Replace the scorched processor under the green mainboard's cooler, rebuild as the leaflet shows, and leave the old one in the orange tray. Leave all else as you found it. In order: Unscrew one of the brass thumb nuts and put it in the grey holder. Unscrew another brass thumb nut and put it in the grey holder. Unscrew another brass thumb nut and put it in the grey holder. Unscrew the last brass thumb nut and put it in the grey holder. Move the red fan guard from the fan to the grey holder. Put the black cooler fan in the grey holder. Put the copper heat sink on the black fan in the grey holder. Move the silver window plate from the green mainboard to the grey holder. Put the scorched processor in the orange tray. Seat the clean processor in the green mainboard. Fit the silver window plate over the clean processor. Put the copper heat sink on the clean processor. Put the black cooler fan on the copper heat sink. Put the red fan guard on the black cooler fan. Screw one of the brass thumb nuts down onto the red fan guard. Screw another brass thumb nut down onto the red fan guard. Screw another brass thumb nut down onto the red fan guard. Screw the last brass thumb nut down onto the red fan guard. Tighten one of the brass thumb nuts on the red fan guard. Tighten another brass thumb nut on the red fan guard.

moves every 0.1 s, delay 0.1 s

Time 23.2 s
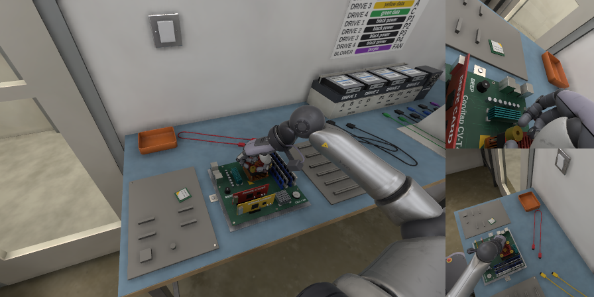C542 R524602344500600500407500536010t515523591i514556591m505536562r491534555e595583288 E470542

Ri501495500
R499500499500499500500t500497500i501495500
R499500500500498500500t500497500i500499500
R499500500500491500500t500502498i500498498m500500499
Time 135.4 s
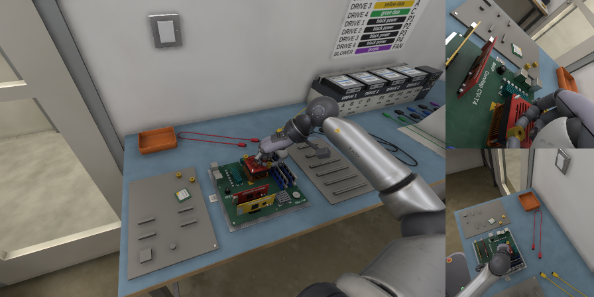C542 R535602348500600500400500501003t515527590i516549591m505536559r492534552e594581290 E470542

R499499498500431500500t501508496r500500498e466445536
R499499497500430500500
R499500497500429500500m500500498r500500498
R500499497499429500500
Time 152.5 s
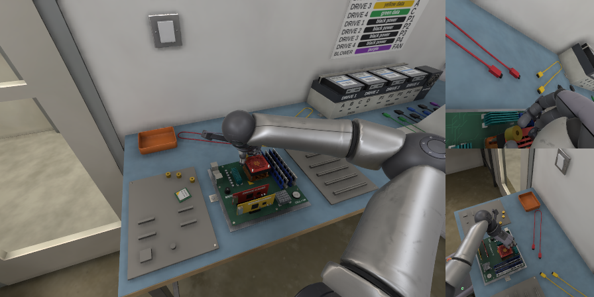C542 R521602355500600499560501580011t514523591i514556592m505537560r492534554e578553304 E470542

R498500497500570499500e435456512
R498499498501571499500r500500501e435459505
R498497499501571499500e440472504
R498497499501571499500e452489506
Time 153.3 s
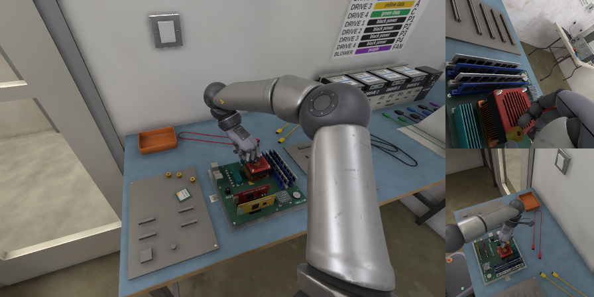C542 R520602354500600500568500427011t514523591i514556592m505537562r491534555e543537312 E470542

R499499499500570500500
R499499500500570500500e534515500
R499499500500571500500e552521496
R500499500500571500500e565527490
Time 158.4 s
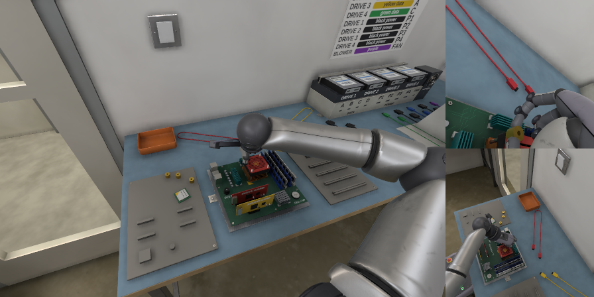C542 R520602355499600499509501600003t515527590i520548592m505538553r491536547e584556299 E470542

R499499500501447500500
R499499499501460500500
R499499499500472500500
R499499499500484500500
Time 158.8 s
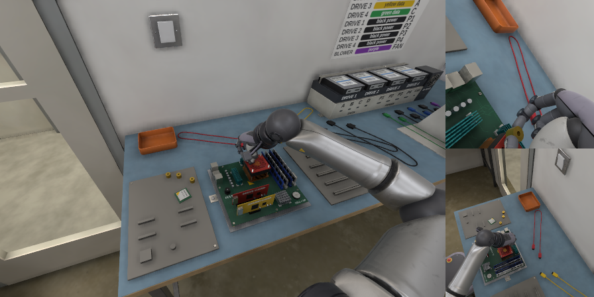C542 R520602355500600500449500586004t517526590i518548592m505538553r491536547e592575293 E470542

hold
hold
hold
Rt501507497i499492495
R499499498500502499500t501502499i500497499
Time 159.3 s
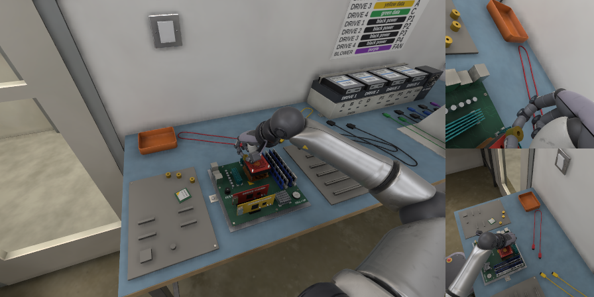C542 R520602356500600500441500581004t517526590i518548592m505538553r491536547e592576293 E470542

R500498498500510499500t500499500i500501500
R500499498500519500500t500498500i501502500
R500499498500532500500t500496500i501503499
R500499498500544500500t500495500i501504500
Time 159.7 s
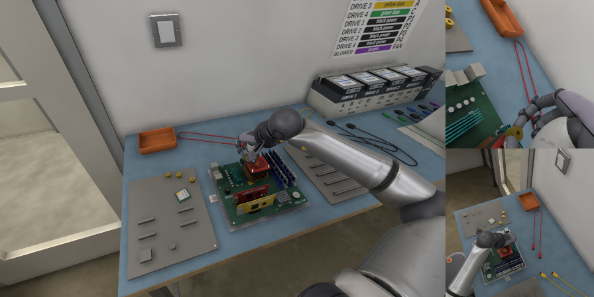C542 R520602355500600500450500586006t517525590i517550593m505538553r491536547e592575293 E470542

R500499499500556500500t499498500i500506500m500499504r500499504
R500499499500564500500t498501500i498504500m500500505e471449524
R499499499500569500500m500500505r500500505
R499499498501571500500i498500499m500500505r500499505
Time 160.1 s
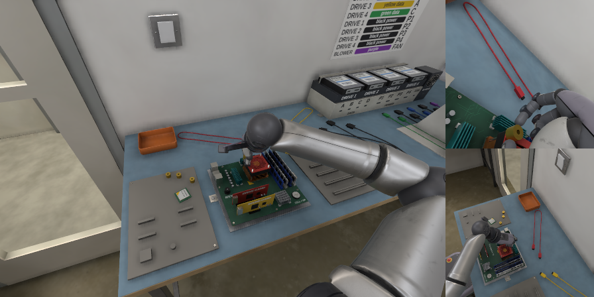C542 R521602355500600499510501600012t516522590i517556592m505537556r491535550e587563299 E470542

R498499498501571499500t499500500m500499504
R498500498501570499500i498500500m500499503r500499503e440459520
R498500498500570499500i499500500m500500502e435456512
R498499498501571499500e435459505
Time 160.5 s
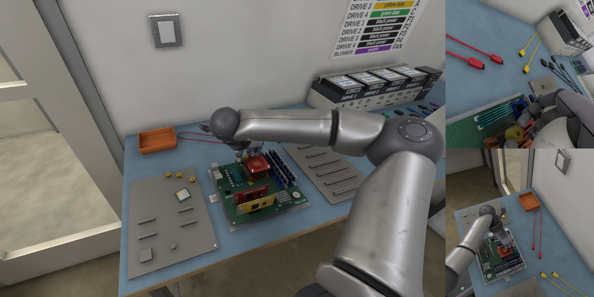C542 R521602355500600499582501557011t515523590i515556591m505536561r492534555e568546308 E470542

R498497498501571499500e440472504
R498497498501571500500e452489506
R497498499501570500500
R497499499501570500500
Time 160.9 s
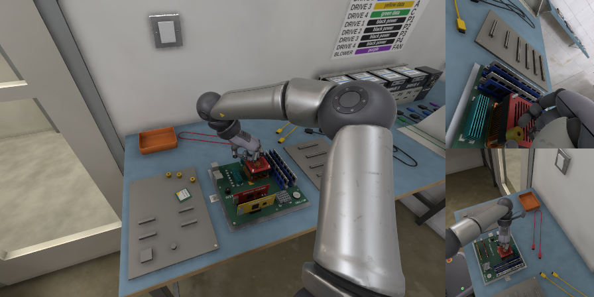C542 R521602354500600500596500473011t515523590i514556591m505537562r492534555e547535310 E470542

R497499500500570500500
R498499500500570500500
R499499500500570500500
R499499500500570500500e535515500
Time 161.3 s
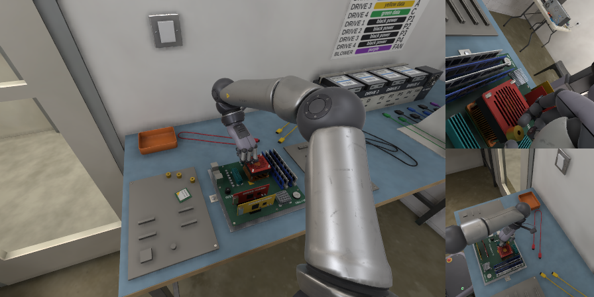C542 R520602354500600500541500409011t515523590i514556591m505537562r492534555e543540314 E470542

R499499500500571500500e553521496
R500499500500571501500e566527489
R501499500500571501500e569527480
R500498500500571501500
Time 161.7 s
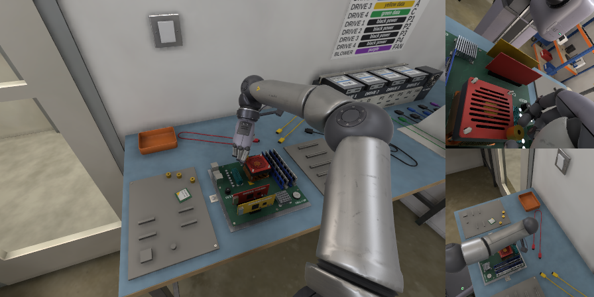C542 R520602355501600500457501410011t515523590i514556591m505537562r492534555e559546313 E470542

R500498499500571500500e561523467
R499499499500569500500e557535465
R498499499500562501500e547547470
R498498500501554502500
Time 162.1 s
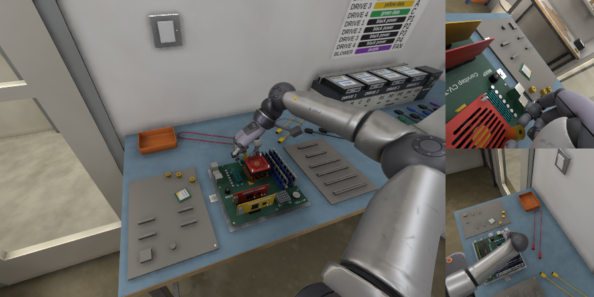C542 R520602355502600500403502475011t515523590i514556591m505537562r492534555e581555302 E470542

R499498501500541501500
R499498500500529501500
R499499500500516500500
hold
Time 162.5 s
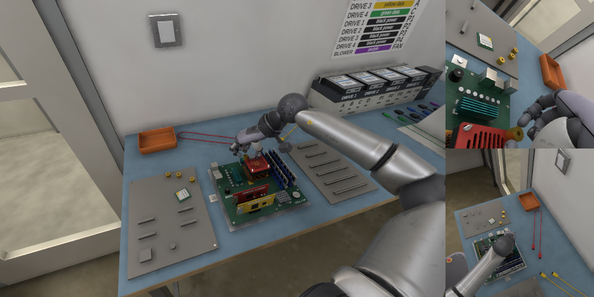C542 R520602356500600500405500530011t515523590i514556591m505537562r492534555e590569296 E470542

hold
hold
R500500499t500504500i500496500
R500501499t500505500i500495500
R500501499500499500500
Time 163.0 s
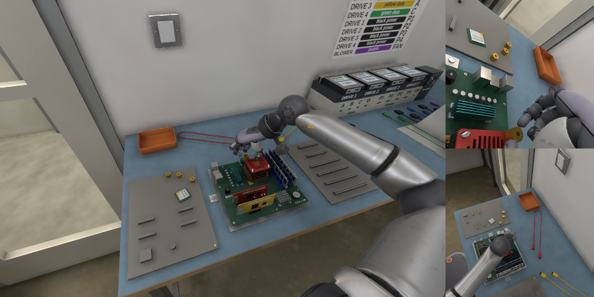C542 R520602356500600500407500536010t515524590i514555591m505537562r492534555e591570295 E470542

Rt500499500i501495500
Rt500497500i501495500
R499500500500498499500t500499499i500499499
R500500499500490499500t500504498i500496497m500500498r500500499
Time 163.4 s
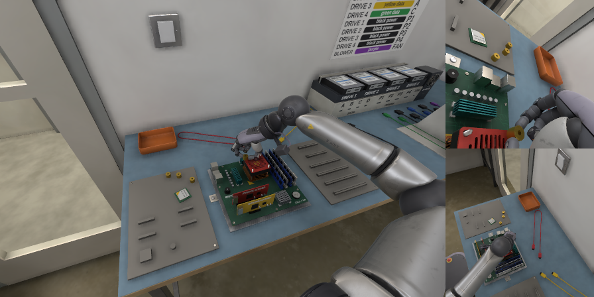C542 R520602356500600500406500535006t514525590i515550592m505537562r492534555e591570295 E470542

R500500499500481500500t501508497i501494496m500500497r500500497e494490507
R499500499500468500500t501504499i501496498
R499500498500456500500t500503499i501495497m500500497
R499499498500444500500t500503499i501494497r500500498
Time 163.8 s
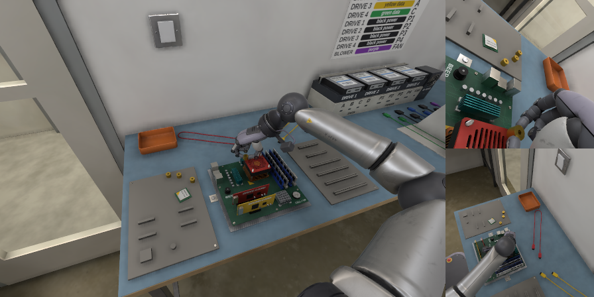C542 R520602356500600500401500516003t515527589i515550591m506537560r492534553e589567297 E470542

R499499498499436500500t500504498m500500497r500500498
R498499498499431500500t500505498i501492496r500500498e448478535
R499499497500429500500i502491495m500500497r500500498
R499499497500429501500t500505498r500500498
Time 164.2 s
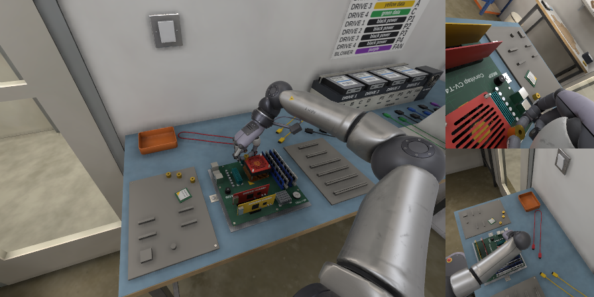C542 R520602355501600500416501445003t515528589i515550591m506537557r492534551e575556308 E470542

R500499497499429501500t501507497i502489495m500500498r500501498
R500499497499429500500m500501498r500501498
R501499497500430500500t501508497e463486508
R501500497500430500500r500501499e470478500
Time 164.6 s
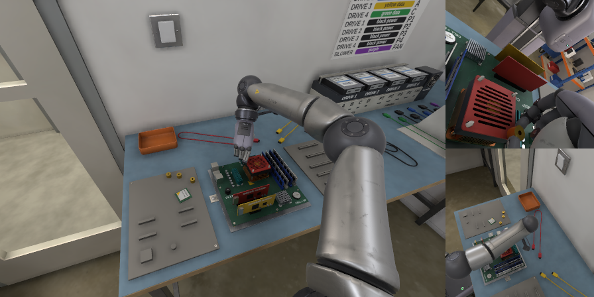C542 R520602355500600500489500401003t515527589i515550591m506537554r492535548e557553316 E470542

R501500498500430500500e474467492
R501499499500429500500e482464487
R502499499500429500500
R502499499500429500500
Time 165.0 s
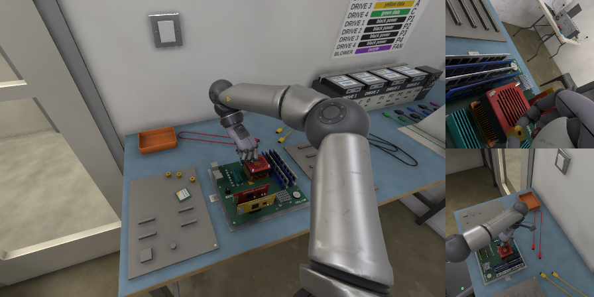C542 R520602354500600500569500427004t515527590i515549592m506538553r491535547e548543315 E470542

R502500500500430500500
R502500500500430500500
R501500501500430500500
R501499501500430500500
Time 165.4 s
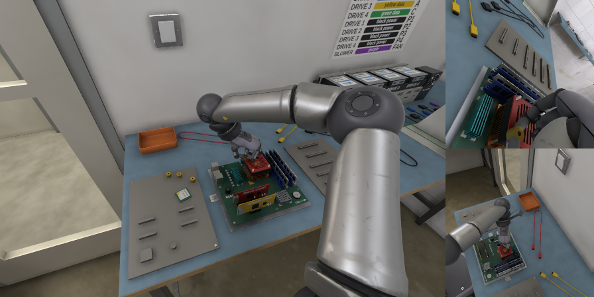C542 R521602355500600500600500506004t515527590i515549592m506538553r491536547e555537310 E470542

R500499501500430500500
R499500501500429500500e562536479
R498500500500429500500e566569482
R498500500500429500500e559589482
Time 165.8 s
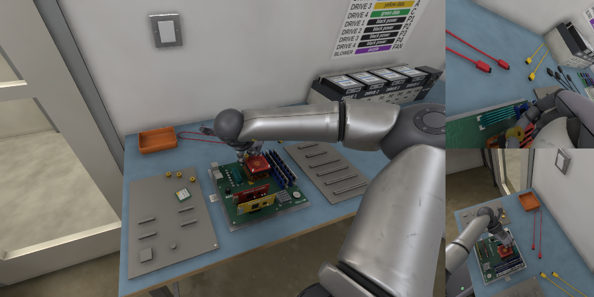C542 R521602355500600500560500580004t515526590i515549592m506538553r491536547e573542302 E470542

R499500501500431500500
R499500501501438500500
R499500500501447500500
R499500500500460500500
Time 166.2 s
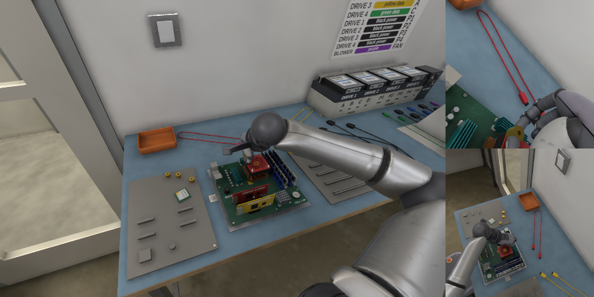C542 R520602355501600499479501598004t515527590i515549592m506538553r491536547e590569295 E470542

R499499500500472500500
R499499500500485500500
hold
hold
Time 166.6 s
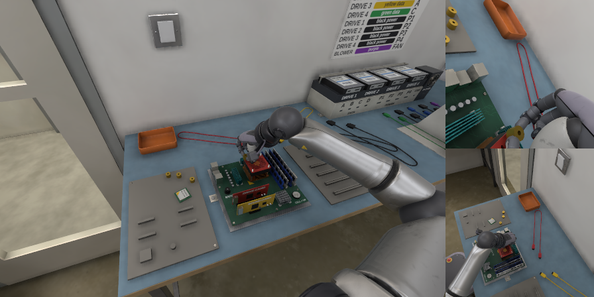C542 R520602356500600500443500582004t515527590i515549592m506538553r491536547e592575293 E470542

hold
R500499499t500506497i502493496r500501500
R500499499500502500500t500502499i501497499r500501500
R500499499500509500500t500499500i500501500r500499500
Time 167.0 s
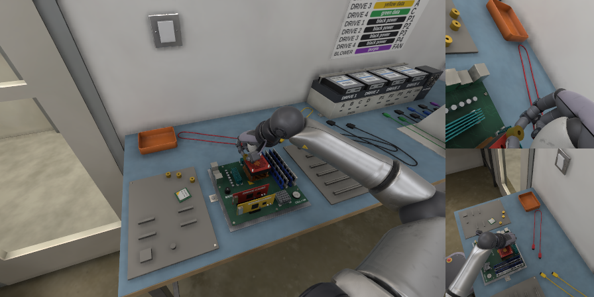C542 R520602356500600500442500581004t515527590i516549592m506538553r491536547e592576293 E470542

R500499499500519500500t500497500i499502500r500499500
R500499498500532500500t500496500i499503500
R500499498500543500500t500496500i499504500
R500499498500555500500t500499500e483461517
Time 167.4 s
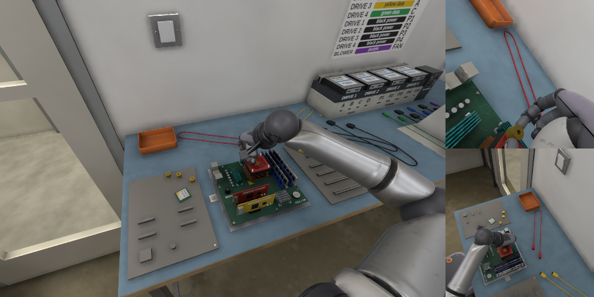C542 R521602355500600500466500594009t515524590i515552592m506538553r492535547e592574294 E470542

R499499499500564500500i500503499
R498500499500569500500m500499504r500499504
R498499499501571500500i500501500m500498506r500498505
R499499498501571499500m500499506r500498505
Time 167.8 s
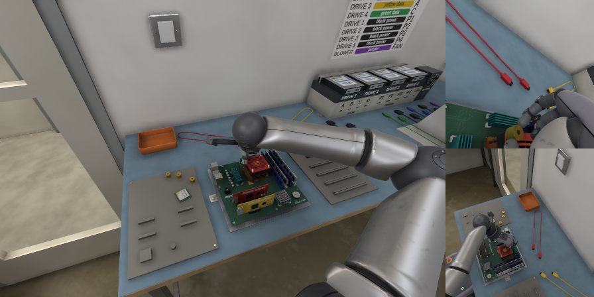C542 R521602355500600499541501591010t515523590i515556591m506537555r492534549e583557301 E470542

R498499498501570499500t499500500m500500505r500500504e440460520
R498500497500570499500e435457512
R498499498501571499500m500500502r500501502e435460505
R498497498501571499500e440472504
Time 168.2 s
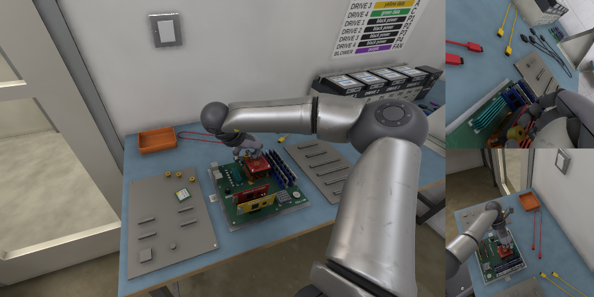C542 R521603354500600499596500527010t514523590i515556592m506537561r492534554e562541309 E470542

R498497499501571500500m500500501r500500501e452489506
R498498499501570500500
R498499499501570500500
R497499499500570500500
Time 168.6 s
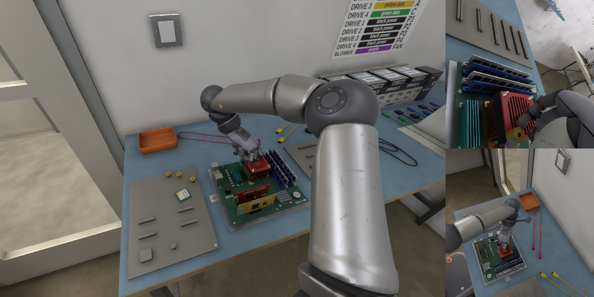C542 R521602354500600500582500443010t514523590i515556592m506536562r492534555e544535311 E470542

R498499499500570500500
R498499500500570500500
R499499500500570500500e534515501
R499500500500571500500e553522496
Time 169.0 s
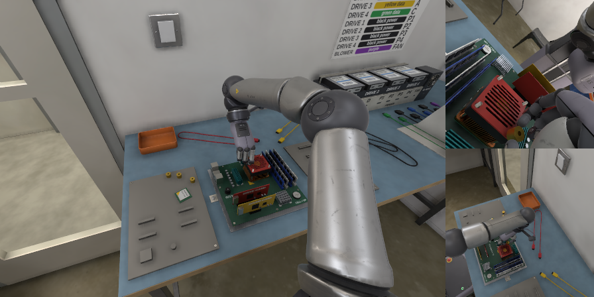C542 R520602354501600500510500400010t514523590i515556592m506537562r492534555e545541314 E470542

R500499500500571500500e566527489
R500499500500571500500e569528481
R500497500501571501500
R500498500501571501500e562525467
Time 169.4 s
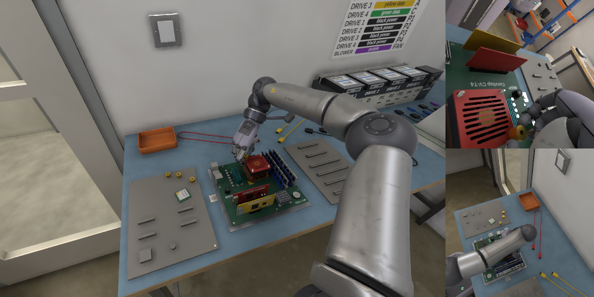C542 R520602355501600500430501429010t514523590i515556592m506537562r492534555e565549311 E470542

R499498500500569501500e556536466
R498499499500562501500e546547470
R498498500500554501500
R499498500501541501500
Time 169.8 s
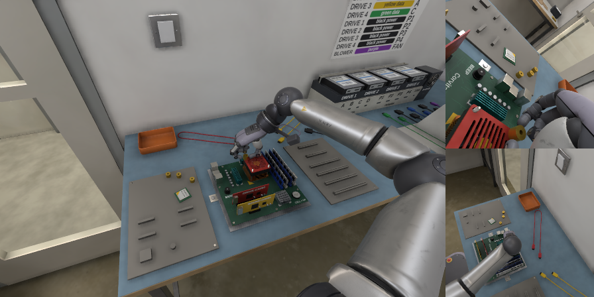C542 R520602355501600500400501502010t514523590i515556592m506537562r492534555e585560300 E470542

R499498500500528501500
R500499500500515500500
R500499500500507500500
hold
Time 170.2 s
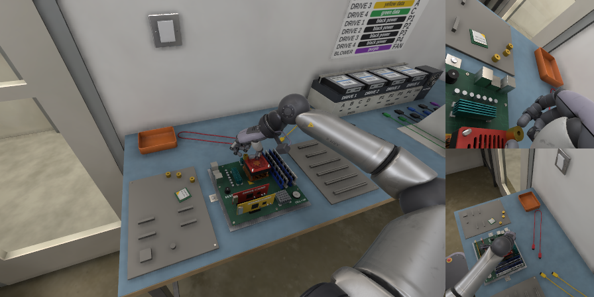C542 R520601356500600500406500535010t514523590i515556592m506537562r492534555e591570295 E470542

R499500499
hold
Rt500504501i500496500
Ri500495500
R499500499500499500500t500504500i500495500
Rt500498500i501495500
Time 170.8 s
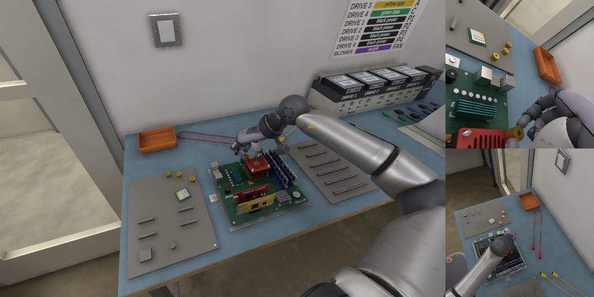C542 R520602356500600500407500536006t514526591i515553592m506537562r492534555e591570295 E470542

R499500500
Rt501501499i501497498
R500500499500498500500t501506497i501494496m500500497r500500497
R500500499500491500500t501505498i501496497e498496503
